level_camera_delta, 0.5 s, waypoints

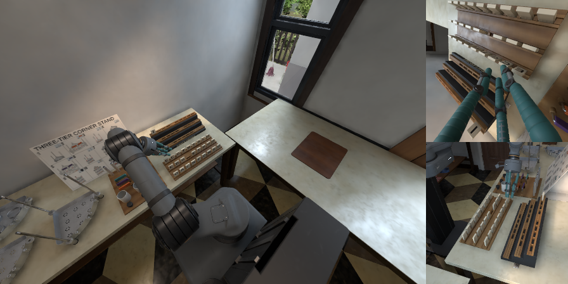R -291 738 549, 44 81 39, 23 31 -92, 26. Base. Camera 828, 0 76 65, 100 0 0

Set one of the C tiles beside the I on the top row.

R508507490498501498500 B500500500
